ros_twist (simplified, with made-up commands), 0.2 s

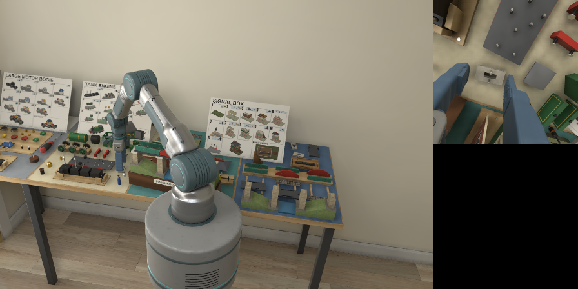R 646 245 32, 9 -2 -100, 98 -20 9, 66. Base. Camera -990 198 1102, 83 -22 -52, -23 -97 5

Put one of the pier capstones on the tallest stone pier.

twist: {linear: {x: -0.007, y: 0.004, z: -0.062}, angular: {x: 0.00, y: 0.00, z: 0.00}}
gripper: {position: 0.066}
cmd_vel: {linear: {x: 0.000, y: 0.000}, angular: {z: 0.00}}
